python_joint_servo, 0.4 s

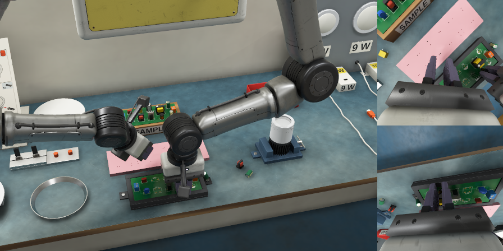R joints -6 23 -98 104 -9 -82 -82, -47 -35 857, 1 0 -100, 0 100 0, 11. L joints -11 36 -82 113 -33 -50 43, 69 44 896, 38 -43 -82, -80 -59 -6, 19. Torso joints 602. Base. Camera -817 129 1703, 75 -17 -64, -23 -97 0
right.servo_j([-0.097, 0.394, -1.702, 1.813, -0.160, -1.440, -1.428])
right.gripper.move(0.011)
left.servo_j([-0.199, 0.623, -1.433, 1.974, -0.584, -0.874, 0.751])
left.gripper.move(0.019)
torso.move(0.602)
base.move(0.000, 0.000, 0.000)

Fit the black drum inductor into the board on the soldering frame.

right.gripper.move(0.026)
